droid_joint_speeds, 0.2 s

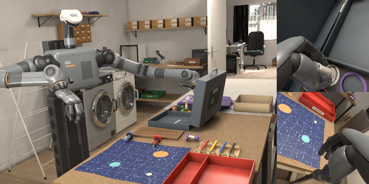R joints 30 84 -33 126 58 -61 45, 562 -297 185, 1 -1 -100, 99 16 1, 34, tips 17 21 124, 26 72 125, 6 72 125, -13 40 67. L joints 6 64 0 78 83 -57 -32, 540 551 46, 1 1 -100, -95 30 0, 23, tips 17 -25 123, 25 -63 124, 6 -66 124, -14 -43 57. Torso joints 637. Base. Camera 1761 -885 546, -77 61 -19, 63 78 -5

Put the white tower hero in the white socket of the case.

[0.00, 0.00, 0.00, 0.00, 0.00, 0.00, 0.00, 0.64, 0.000, 0.000, 0.000, 0.000, 0.000, 0.000, 0.000, 0.000, 0.000, 0.000, 0.000, 0.000, 0.00, -0.01, -0.01, -0.01, 0.00, 0.01, -0.02, 0.79, -0.005, 0.035, 0.008, 0.000, -0.025, 0.007, 0.000, -0.010, 0.004, 0.000, 0.000, 0.000, 0.000, 0.000, 0.000, 0.00]
